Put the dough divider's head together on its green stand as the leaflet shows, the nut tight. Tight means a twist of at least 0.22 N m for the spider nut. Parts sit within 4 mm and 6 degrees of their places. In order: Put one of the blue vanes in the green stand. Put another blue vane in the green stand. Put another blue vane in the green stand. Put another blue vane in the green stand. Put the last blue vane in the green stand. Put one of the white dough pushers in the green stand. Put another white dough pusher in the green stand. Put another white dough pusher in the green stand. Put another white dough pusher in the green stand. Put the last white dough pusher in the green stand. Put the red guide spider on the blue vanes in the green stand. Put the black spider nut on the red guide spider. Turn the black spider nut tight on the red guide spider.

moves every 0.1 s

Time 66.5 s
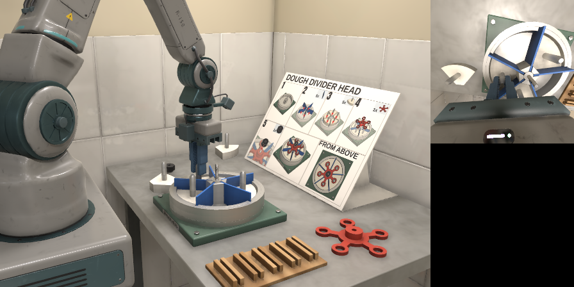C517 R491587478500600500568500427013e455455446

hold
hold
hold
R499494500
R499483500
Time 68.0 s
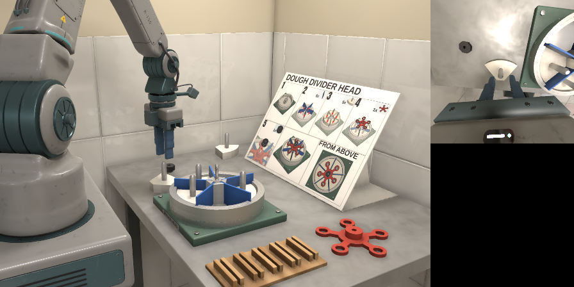C517 R469585502500600500562500421032e440458455

hold
hold
hold
R499504500
R498509501
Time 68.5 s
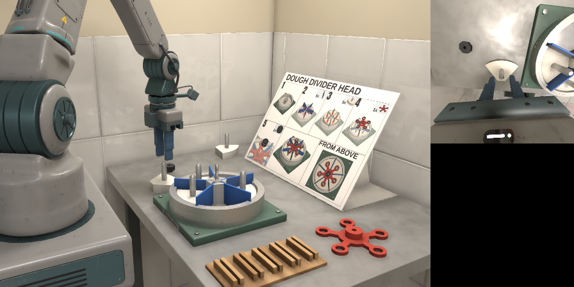C517 R468586502500600500562500421032e441458456

R499516500
R500520500
R500516500
R500509500
R500504500
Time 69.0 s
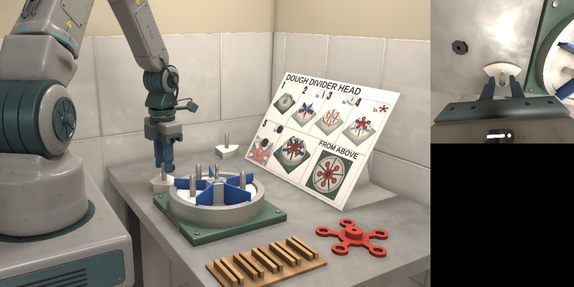C517 R468594503500600500562500421032e442462461

hold
R500500500
hold
R500500499500500500468
hold
hold
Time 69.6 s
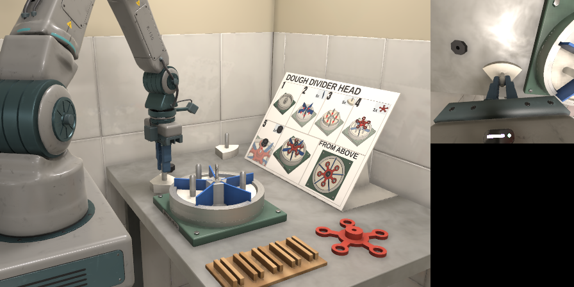C517 R468595502500600500562500421013e443462461

hold
R500497500
R502486500500497500500
R504473500500494500500
R511462500500491500500
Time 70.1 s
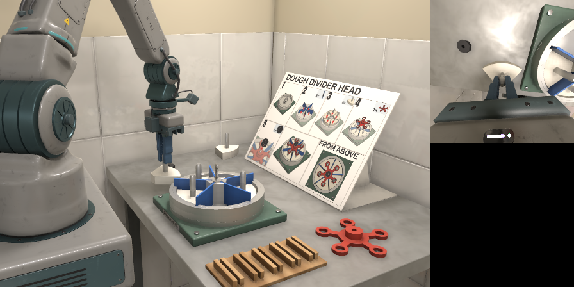C517 R469587502500600500567500425013e442459457

R520458499500488500500e500483476
R530461497500488500500
R536468494500488500500
R540475490500487500500
R542480486500487500500
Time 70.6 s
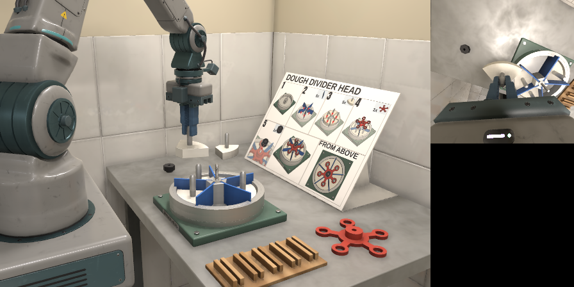C517 R485570500500600500581500441013e447453446

R542487479500488500500
R541494474501488499500
R537502470501488499500
R531509469500488500500
R521514476500491500500
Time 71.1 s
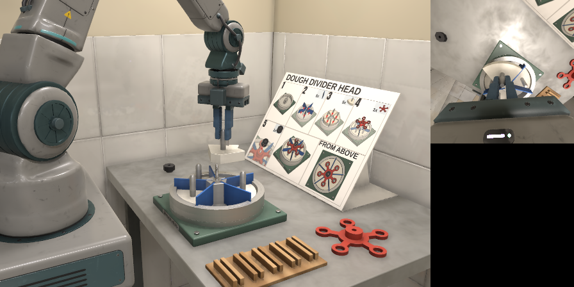C517 R506569486500600500592500462013e457452440

R511515485500494500500
R504510493500496500500
hold
hold
hold
hold
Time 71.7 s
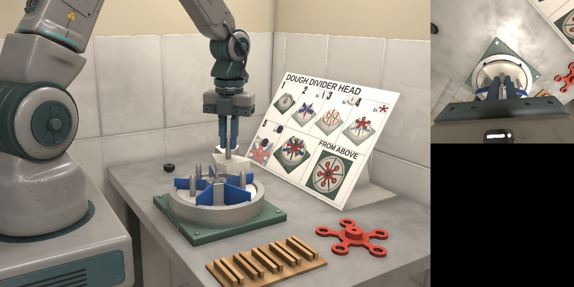C517 R509573482500600500595500468013e460453440

R500501500499501499500
R500503499
R499506499
R500508499
R500509498
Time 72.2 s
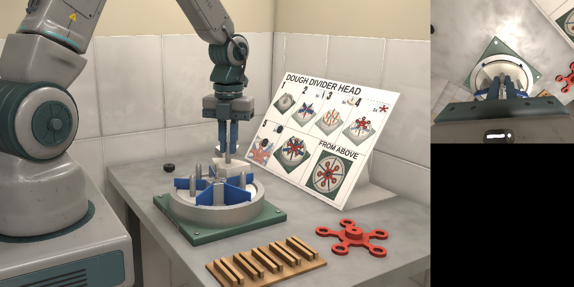C517 R509576482501600500594499467013e461454442

R499510497
R499511498
R499513499
R500516500
R500517500
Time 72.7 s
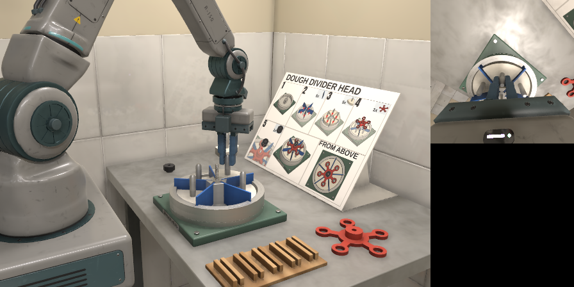C517 R509584481500600499594499467013e464457444

R500514500
R500509500
hold
hold
R500499500
hold
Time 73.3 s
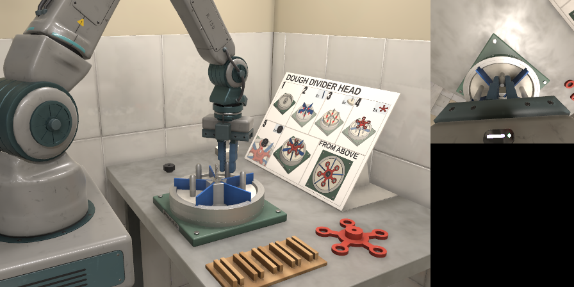C517 R509587481500600500594499467013e466459447

R500500500500500500519
hold
R500499500
hold
R500498500
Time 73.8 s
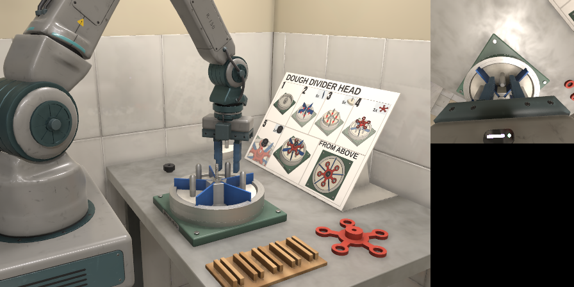C517 R509587481500600500594499467032e466459447

R500489502
R500479507501499500500
R501479524503499499500
R502484542503499499500
R502490553503499499500e496511520
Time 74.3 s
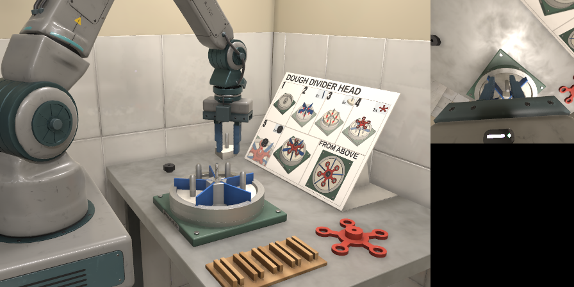C517 R509578494502600503595500468032e463458446

R502494555504499499500e497514523
R502498555505499499500
R503500555505499499500
R502501555504499498500
R502501556504499498500
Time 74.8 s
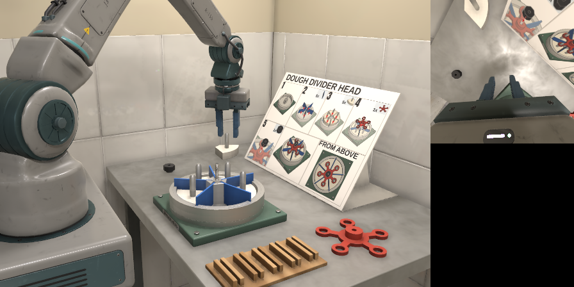C517 R510577525504599511595499470032e463468460

R502502556505499499500
R503504555505499499500
R503505554505499499500
R502506555505499498500
R502508555504499498500
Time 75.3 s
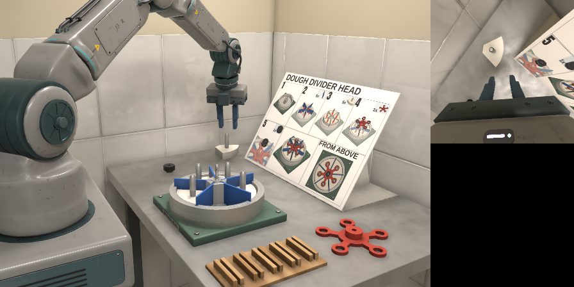C517 R511579552505598518596500472032e465485473

R502511552504499499500
R502513541504500499500
R502513529504500499500
R501507515
hold
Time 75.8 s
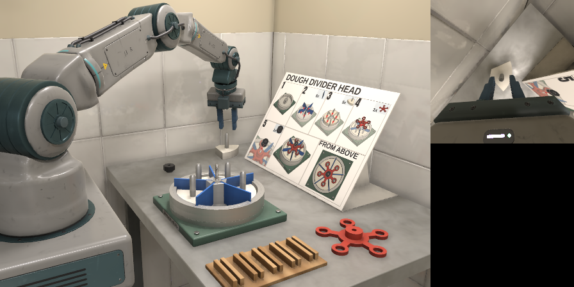C517 R512585571507597523596500472032e467505483

hold
hold
R499505500
R497510500
R497517500
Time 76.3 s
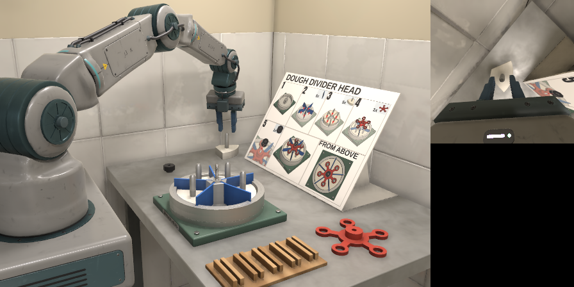C517 R511588571507597523596500472032e467506483

R499520500
R500517500
R501511500
hold
hold
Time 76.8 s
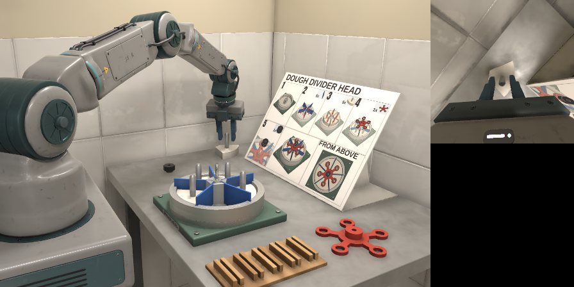C517 R511595571507597523596500472032e468509484

hold
R500500500500500500468
hold
hold
hold
R499498498
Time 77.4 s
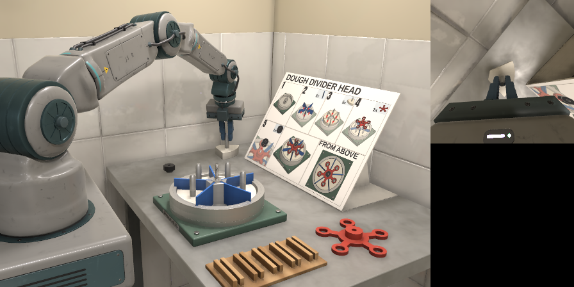C517 R511595571507597523596500472013e468509484

R499489490500502500500
R499478481500505500500
R499471468500507500500
R498471459500508500500e486446479
R498472454500509500500
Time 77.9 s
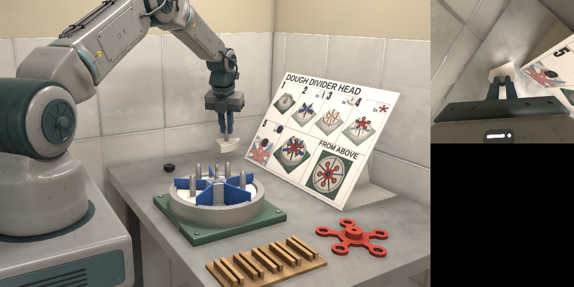C517 R510584559509597523593500463013e463489477

R498474452499509500500
R498475451499509501500
R498476451499509501500
R497477451499509500500
R497479451500509500500
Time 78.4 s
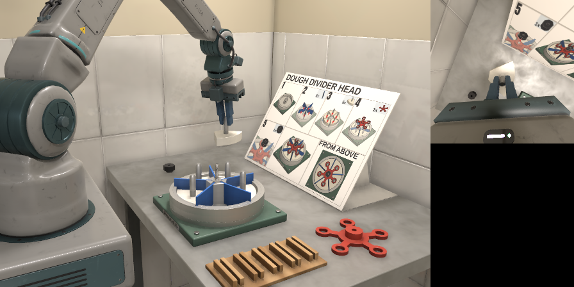C517 R509572535512597521586500449013e457466461

R497480450500510500500
R498480449499510500500
R498482450499509500500
R498483449499509500500
R498485448500509501500
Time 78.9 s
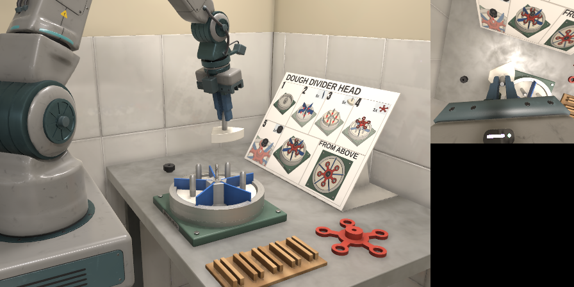C517 R508561505516597518575500434013e450451442

R498486448500509500500
R498489448499509500500
R497491448499509500500
R498495447499509500500
R498500447500509500500
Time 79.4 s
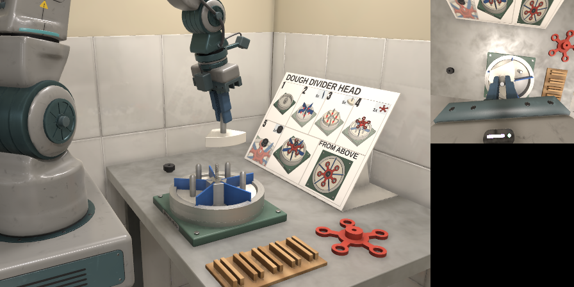C517 R506556476519597515563500422013e444443422

R498509449500510500500
R498518452499510500500
R499528463499509501500
R499534475500508500500
R500530487500506500500
